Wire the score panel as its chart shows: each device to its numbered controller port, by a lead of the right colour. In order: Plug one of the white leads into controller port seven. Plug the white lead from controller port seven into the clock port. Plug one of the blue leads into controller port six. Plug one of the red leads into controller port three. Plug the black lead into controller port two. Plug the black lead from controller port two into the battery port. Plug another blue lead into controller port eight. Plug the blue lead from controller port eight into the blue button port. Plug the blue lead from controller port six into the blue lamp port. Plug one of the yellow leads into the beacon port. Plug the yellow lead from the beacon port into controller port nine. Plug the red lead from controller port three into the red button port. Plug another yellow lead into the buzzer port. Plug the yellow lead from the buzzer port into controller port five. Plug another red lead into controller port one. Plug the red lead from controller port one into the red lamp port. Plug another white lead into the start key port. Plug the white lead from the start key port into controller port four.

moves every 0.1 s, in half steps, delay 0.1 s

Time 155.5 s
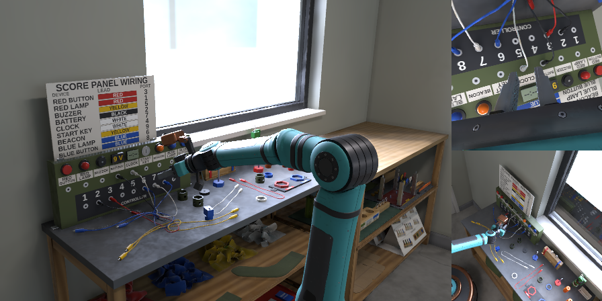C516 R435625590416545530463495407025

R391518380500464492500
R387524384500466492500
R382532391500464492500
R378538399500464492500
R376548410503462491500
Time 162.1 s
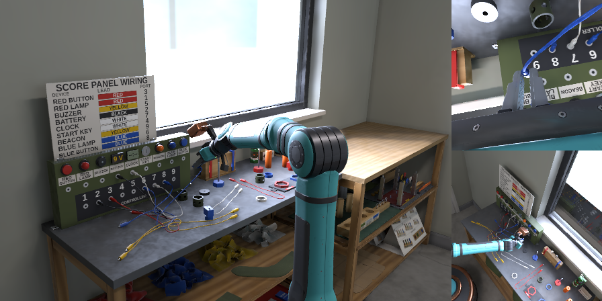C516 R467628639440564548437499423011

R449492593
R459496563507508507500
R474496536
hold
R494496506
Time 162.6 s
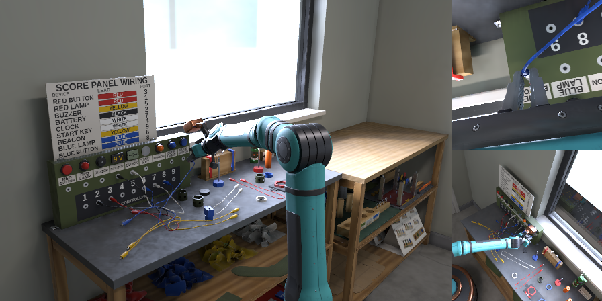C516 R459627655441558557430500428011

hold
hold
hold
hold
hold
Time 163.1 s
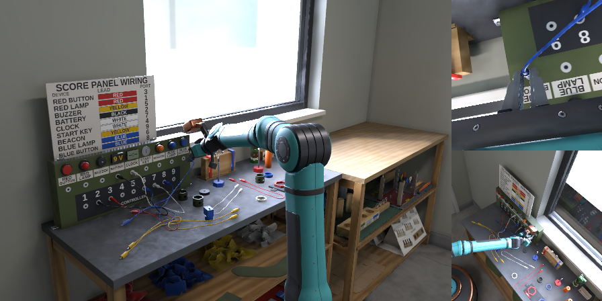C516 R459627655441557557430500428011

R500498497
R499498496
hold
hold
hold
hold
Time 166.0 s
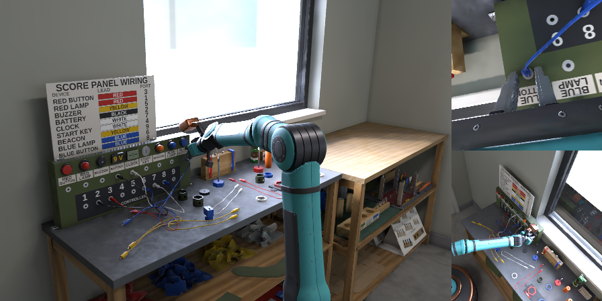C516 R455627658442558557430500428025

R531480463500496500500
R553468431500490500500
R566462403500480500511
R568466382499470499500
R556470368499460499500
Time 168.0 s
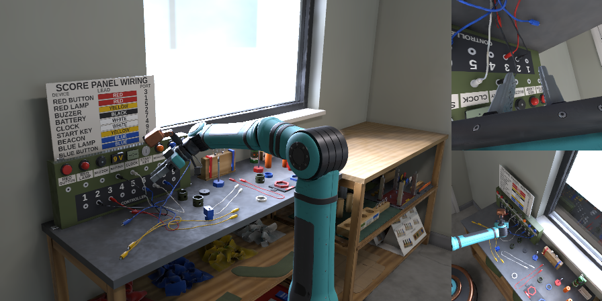C516 R430625585424563483523501403036

R417590456
R439602468
R461602479
R483588489
R496564496
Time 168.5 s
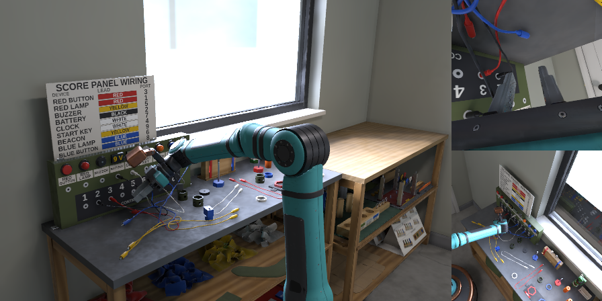C516 R416644577428563472537500407036

R500540497
hold
hold
hold
hold
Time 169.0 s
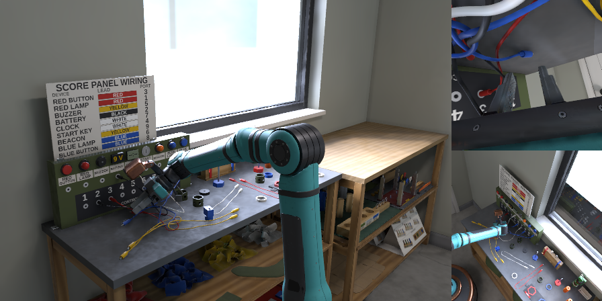C516 R415650577428563472537500407036

hold
R483506492500498500500
R467518485
R456538479
R459552479500498500500
R472554486
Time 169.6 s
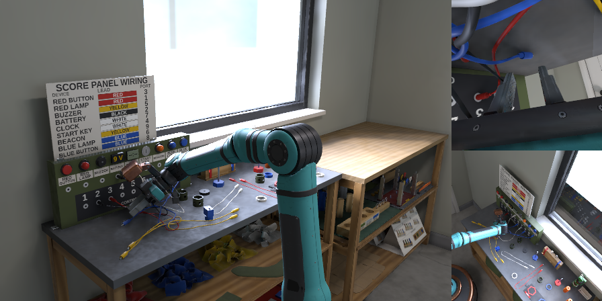C516 R412653575428563471538500407036

R486544492
R494526494
R500512497
hold
hold
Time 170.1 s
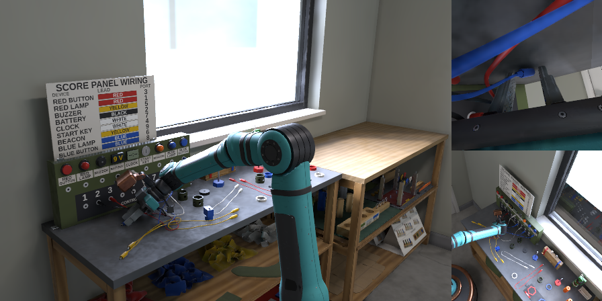C516 R408661574428563471538500408036

hold
hold
hold
R501498499500500500464
hold
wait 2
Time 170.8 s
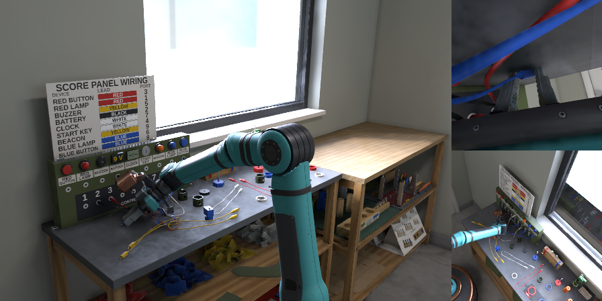C516 R408661574428563471538500408011

hold
hold
R506474500500502500500
R511448500500504500500
R523410500500514500500
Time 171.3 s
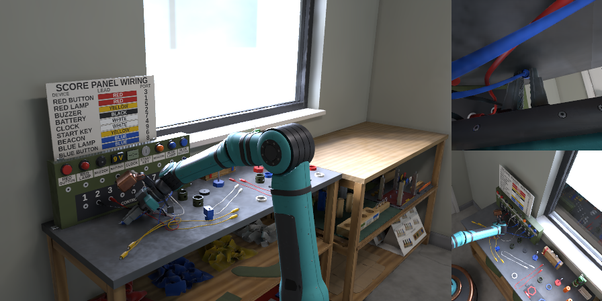C516 R408660574428563471538500407011

R534382499501522501500
R548368502501534501500
R560366508501542501500
R575384520500548500500
R590406537500552500500
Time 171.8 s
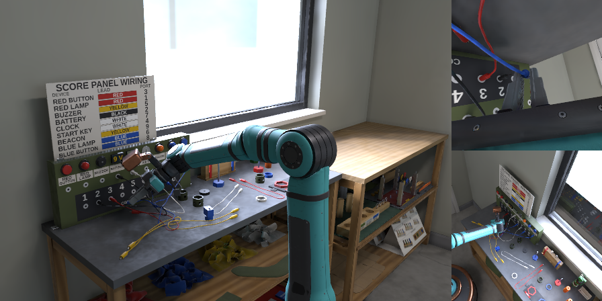C516 R415639574424563483521500402011

R601434556501554501500
R610454573501554501500
R614472589501554501500
R615482600501554499500
R613490610501554499500
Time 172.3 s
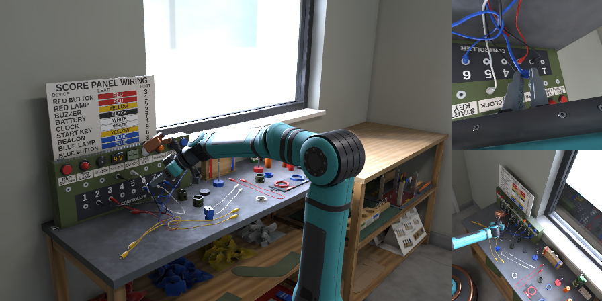C516 R434628586422563509488499401011

R611492619501554499500
R607496626501554499500
R600496633503554500500
R581498640503554503500
R556500646506552506500
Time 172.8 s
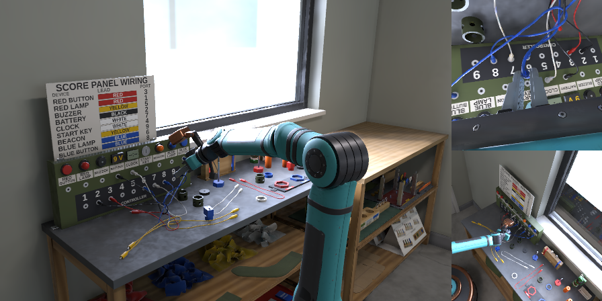C516 R453627608430563534456499410011

R515502648509546508500
R475502643511540511500
R445502628511530511500
R434500608510522510500
R440500582
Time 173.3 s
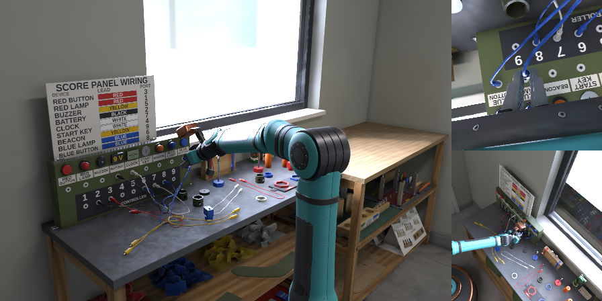C516 R454628634439557555433500425011

R456500554
R471498530503502503500
hold
hold
R499498501
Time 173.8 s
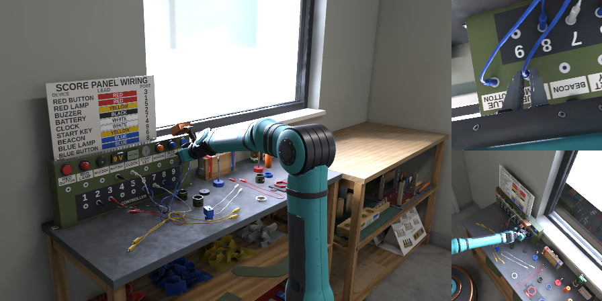C516 R447628643439554558431500428011

hold
hold
R497498506
R492498511
R486498517
R482498519
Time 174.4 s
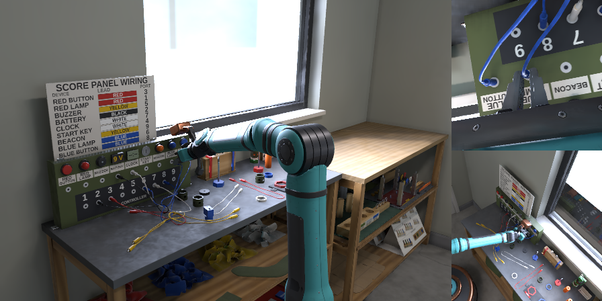C516 R445628645439554558431500428011

R480496517
R482496519
R485496516
hold
R496496504504502501500
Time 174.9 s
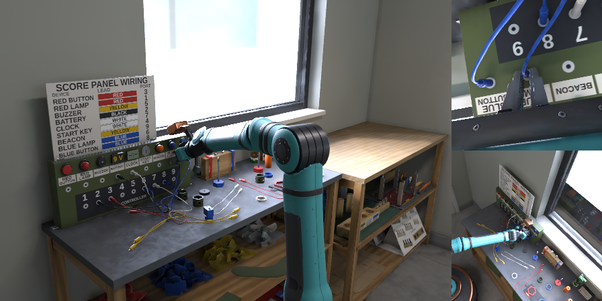C516 R443628647439555557431500428011

R503496497
hold
hold
R504496499
hold
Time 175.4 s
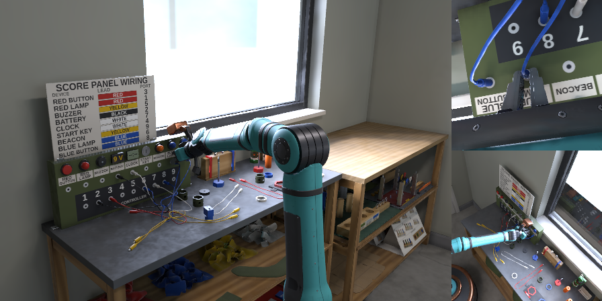C516 R443628647440554559431500428011

hold
hold
R503496497500500500514
hold
hold
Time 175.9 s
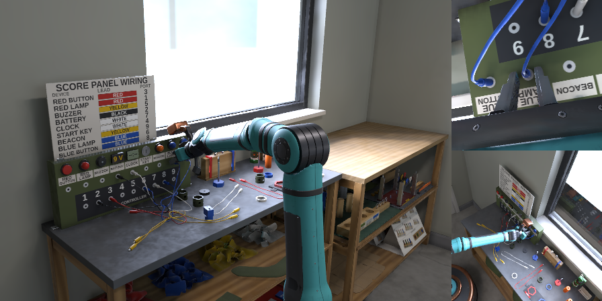C516 R443628647440554559431500428025

hold
hold
R501498499
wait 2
R517490483500502500500
R535482467499506499500
R554478447496514496500
R567478437491524492500
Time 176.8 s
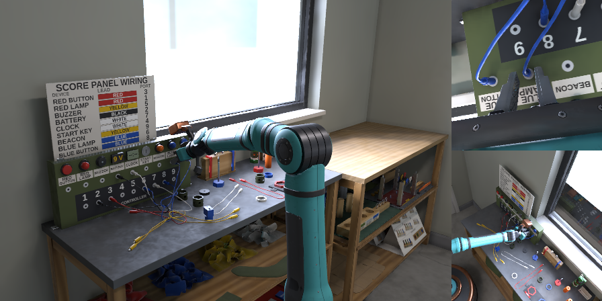C516 R446627645440554559430500429025

R564488437486532489500
R560496444484536488500
R557504450483542486500
R559508451481546488500
R564510451483550489500
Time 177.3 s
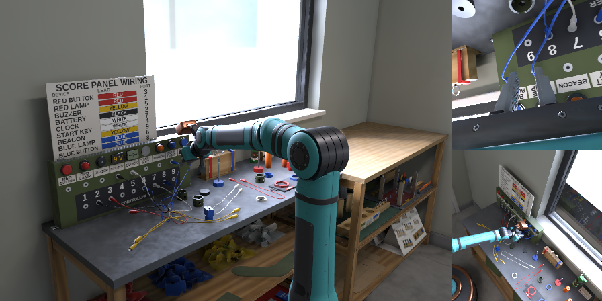C516 R458626633459565565415500447025

R567508448486552492500
R571510447487554493500
R574512444489554495500
R577514441489556497500
R578514439489556497500
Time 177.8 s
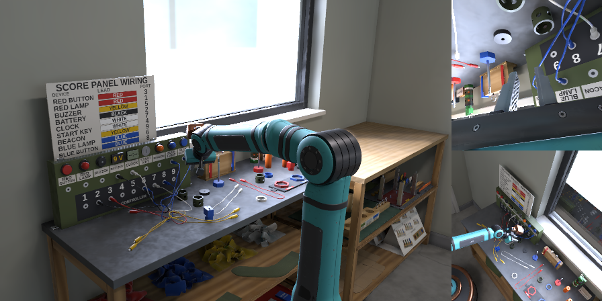C516 R471629624484572568402500478025

R580514438490556499500
R580516438491556497500
R578518439493556499500
R575522439494556500500
R574526441497556500500
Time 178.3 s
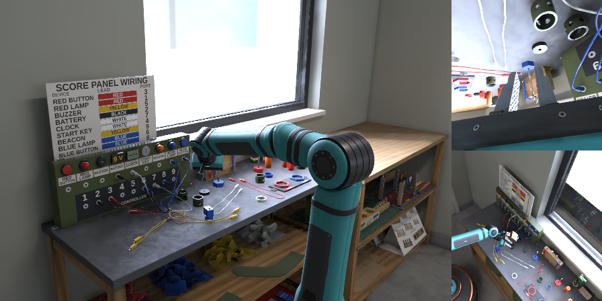C516 R485632613508575565401499513025

R571532444499556499500
R567540448500556497500
R561544451503556497500
R556552454504554496500
R552556458507554496500
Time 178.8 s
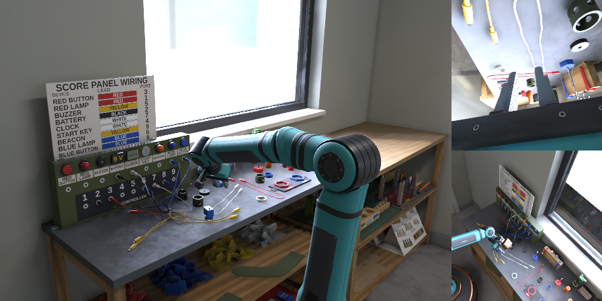C516 R496638604529575560410499544025

R543560464507550493500
R534558471507544493500
R524548478507534493500
R515536484506524494500
R510520490
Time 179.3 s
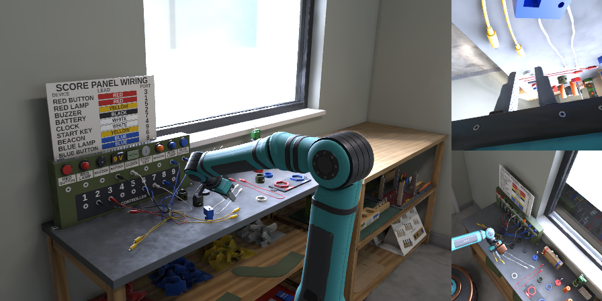C516 R503649598549570552427499568025

R506510494500508497500
R503504497
hold
hold
hold
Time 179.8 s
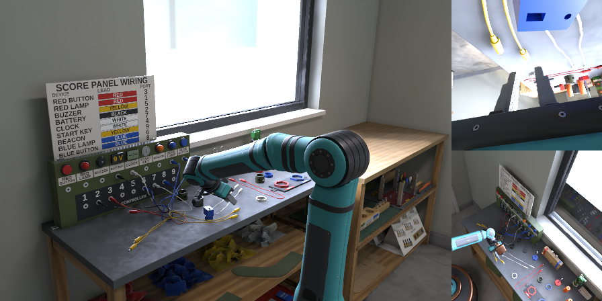C516 R504651598551569551430500571025

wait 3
R501500499
hold
hold
R513510510
R523522519500502500500
R530540526
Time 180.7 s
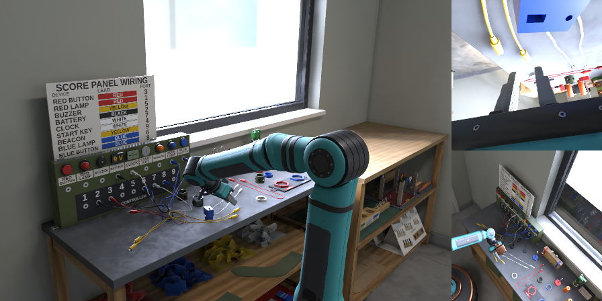C516 R505652599551569551430500571025

R529552525500504500500
R519552515
R511542508
R504526501
hold
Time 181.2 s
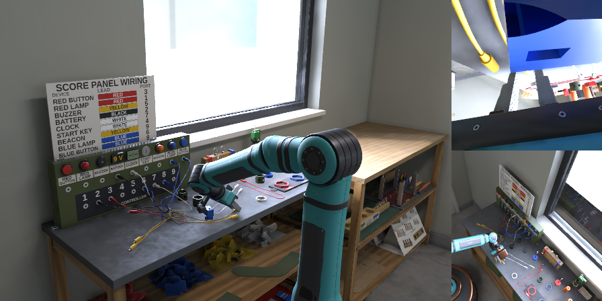C516 R508661602552569550431500572025

hold
R501500499501500501475
hold
hold
R501498499500500500500
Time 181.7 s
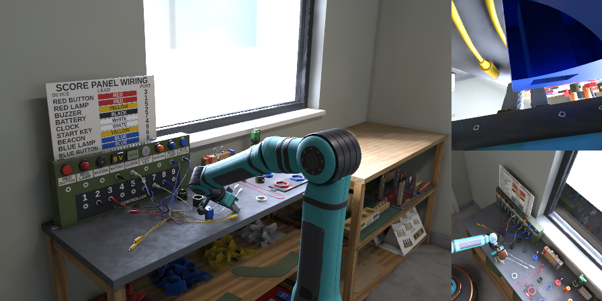C516 R508661602552569550431500572011

hold
hold
R500474494
R496448487
R491416463500494500500
R484398439500488500500
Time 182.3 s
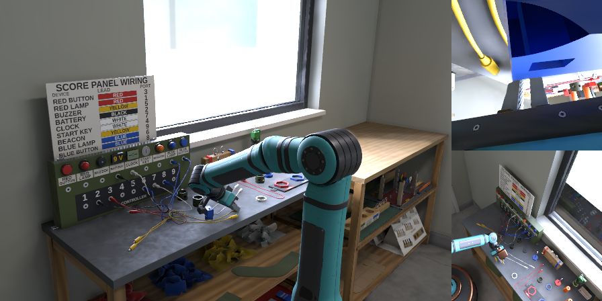C516 R508659602552569550431500572011

R473398416500480500500
R458406403500472500500
R443418403500464500500
R434424410500456500500
R427430426499450501500
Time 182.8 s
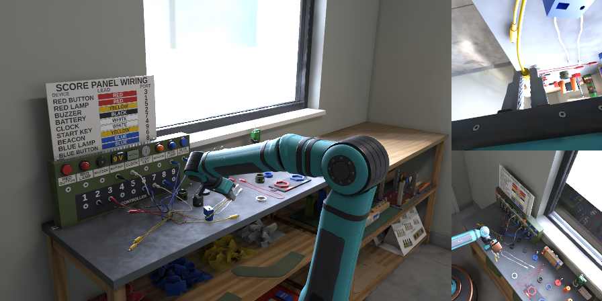C516 R502642588546569556422500563011

R426434442499446501500
R424440460499444501500
R426444473500442500500
R428448486501442501500
R429452495501442501500
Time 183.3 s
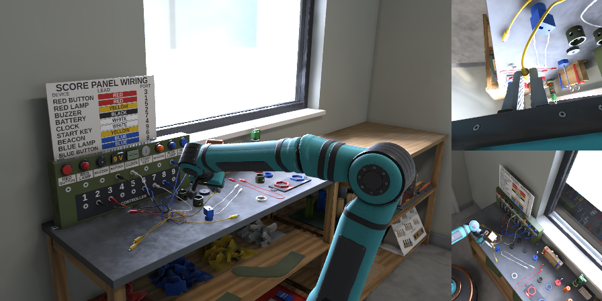C516 R489630578525569567406501534011

R432456507500442503500
R435462518501442501500
R438466529501442501500
R441472540501442501500
R444478555501442501500
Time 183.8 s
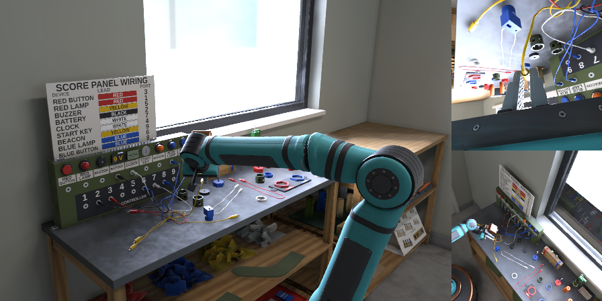C516 R476622579499569572400501498011

R447484566501442501500
R450490577503444503500
R449496587503444503500
R446500598504444504500
R441506610506446506500
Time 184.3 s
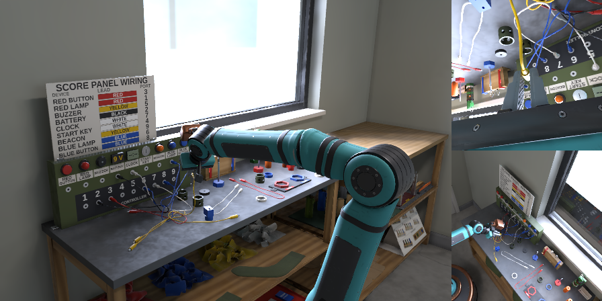C516 R465620592471570566409501459011

R431516620507450507500
R421522627510456507500
R413532630510466507500
R410534627510474507500
R411532617507480507500
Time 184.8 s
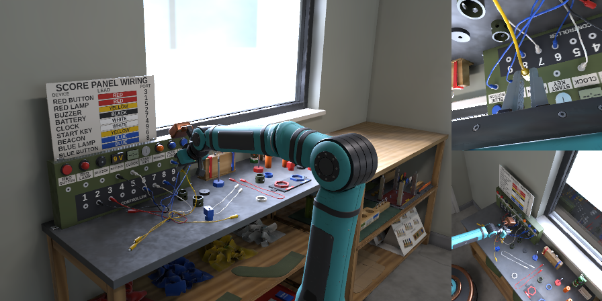C516 R453623611452567557424500435011

R418526602506486506500
R435516579
R451508553
R471504530
hold
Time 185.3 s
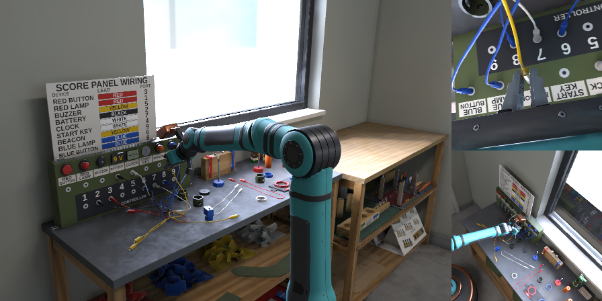C516 R438628630445563554430500429011

hold
hold
hold
R494498506
R487498513
R483498517
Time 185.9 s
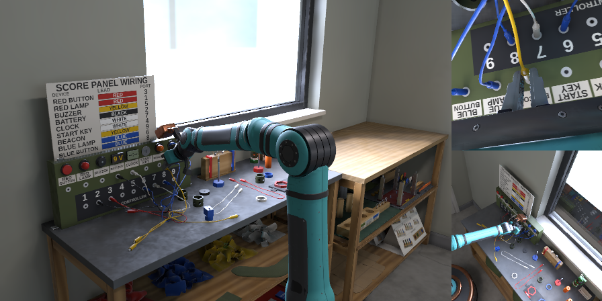C516 R436629632445563555430500429011

R485496516
R489490511
R494482506
R496480504501500501500
R497482503
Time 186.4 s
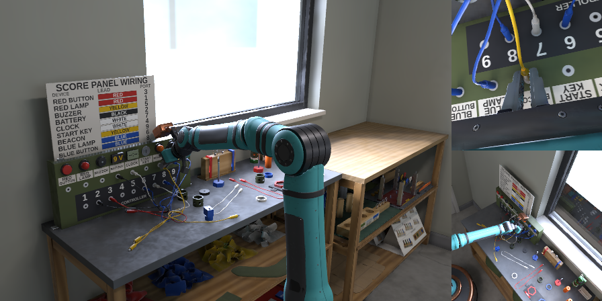C516 R434629634445564554430500428011

R494492506
R492500509
R489502511
R486502514
hold
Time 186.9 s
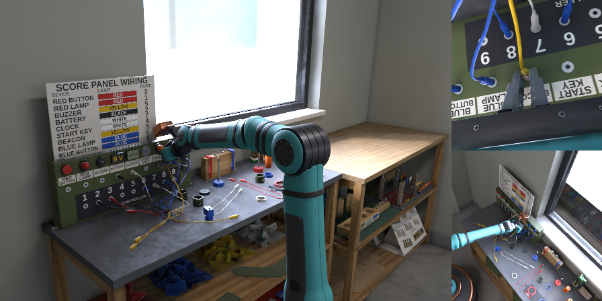C516 R433627635445564554430500428011

hold
R497500503
R501500499
R504500499
hold
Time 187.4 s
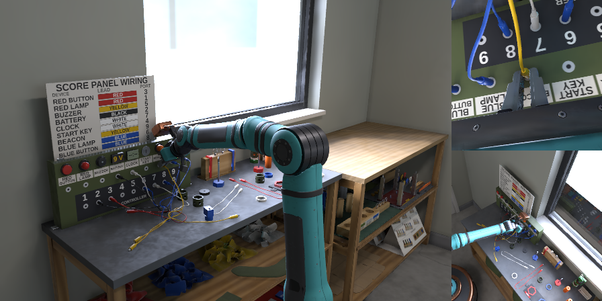C516 R432627635444563554430500428011

hold
hold
R501500499500500500514
hold
hold
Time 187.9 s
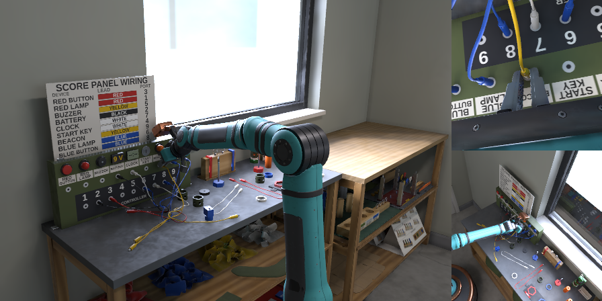C516 R432628635444563554430500428025

hold
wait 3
R518490484499502499500
R535482467497504497500
R560478447494516494500
R574480432491526492500
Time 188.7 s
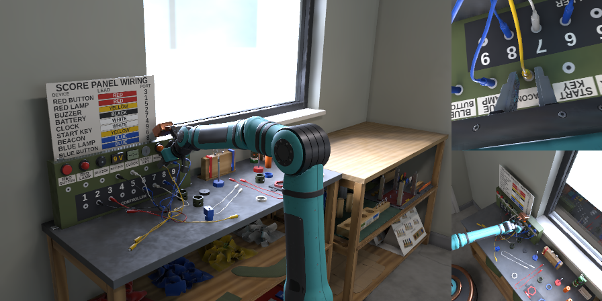C516 R434627634445563554430500429025

R577492432486538489500
R575504439486544489511
R580516444486550489500
R585524441489552492500
R595528433491554494500
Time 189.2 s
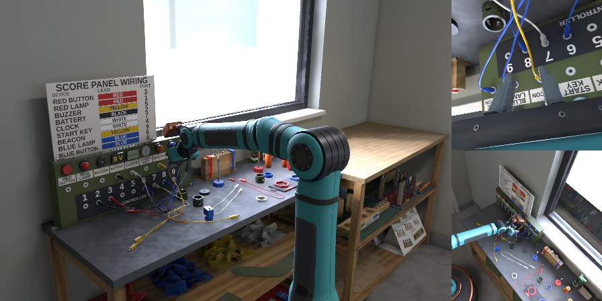C516 R447626623461570559416499445036

R605532429494554497500
R612534425497554497500
R616538420499554499500
R620540419500554500500
R620542416501554499500
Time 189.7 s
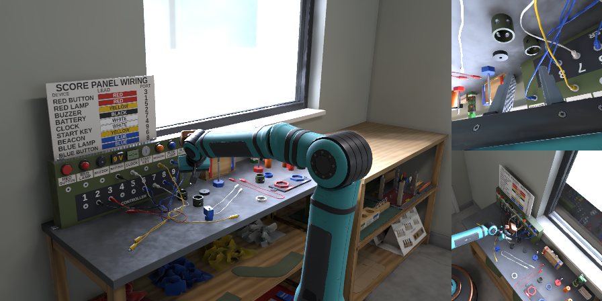C516 R466632610483573566403499476036

R618542419504554499500
R613542423506554497500
R605542429510554498500
R595542433511554497500
R585542441515552496500
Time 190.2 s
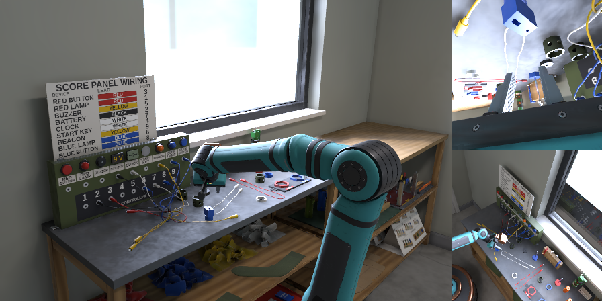C516 R488641594509571570401499513036

R576542448517550494500
R560538458518546493500
R548534465518540490500
R532526475514532491500
R521518484510522493500
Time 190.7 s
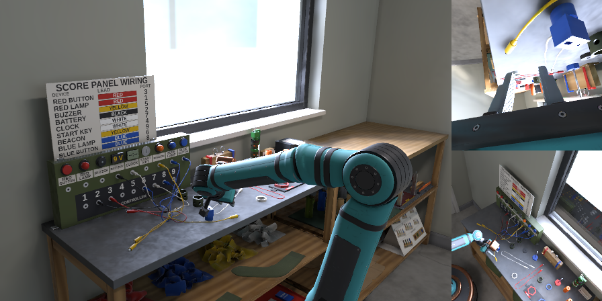C516 R500648586530563571408499540036

hold
R507504496503506497500
hold
hold
hold
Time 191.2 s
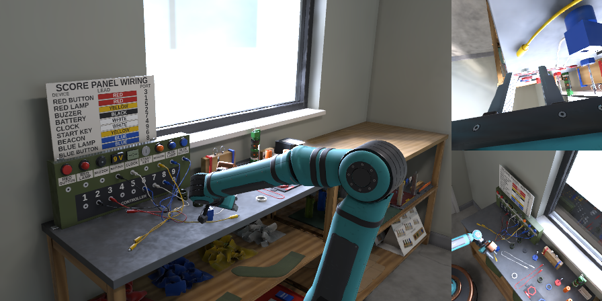C516 R503650584539559571412500548036

R509510511500502500500
R516522524500504500500
R520542531
R519554529
R513552518
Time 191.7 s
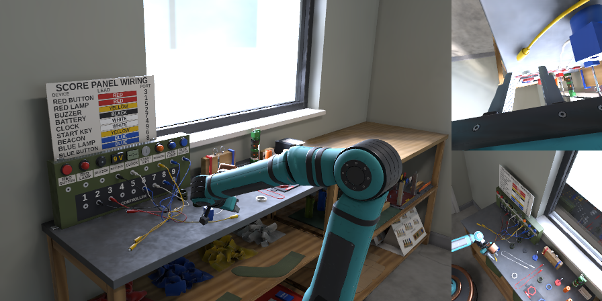C516 R505654588540559570413500550036

R507542510
R504526501
hold
R501504499
R501500499500500500464
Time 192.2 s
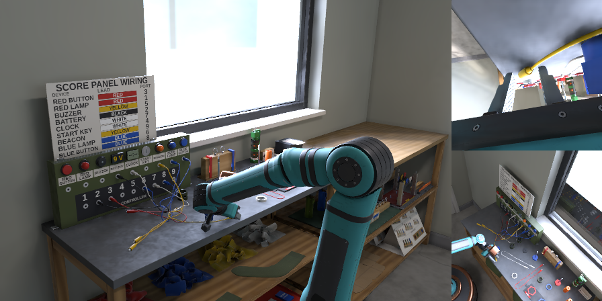C516 R506661589540559570413500550036

hold
hold
hold
hold
hold
R499474496
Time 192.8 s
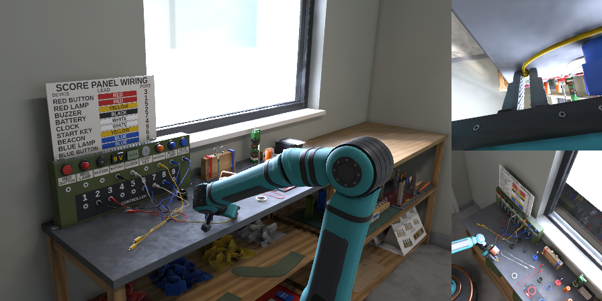C516 R506661589541559570413500550010

R497448489501498501500
R485414472501488501500
R474394455501476501500
R457390441503462500500
R442398439503454500500
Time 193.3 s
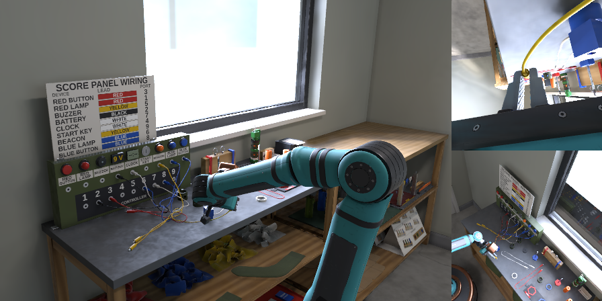C516 R502648584534559574409500542010

R433412449503448500500
R426426464503446503500
R425440483503444503500
R425448497503444506500
R425456511503444508500
